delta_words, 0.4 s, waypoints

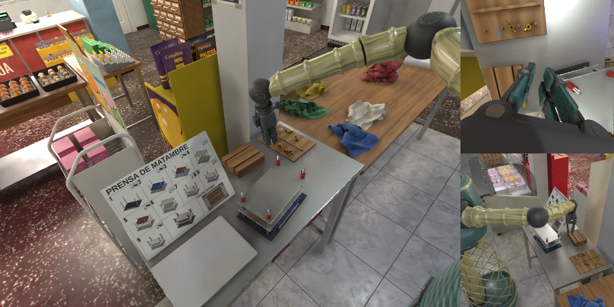R 112 679 796, 17 98 3, 30 -2 -95, 19. Base. Camera 1722, -5 69 73, 100 8 0

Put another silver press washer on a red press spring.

R right 38 down 25 away 93 ccw 8 close 18 B500500500
